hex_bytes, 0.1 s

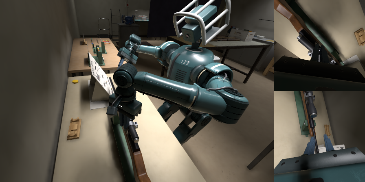R -66 332 708, -31 69 -66, -77 -59 -25, 30. L -22 393 360, -1 100 0, -81 0 58, 7. Base. Camera 629, 4 55 83, 100 -7 0

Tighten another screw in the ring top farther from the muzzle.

800800800800800800BA17FF8167FF7F97FFA89FF2800800800
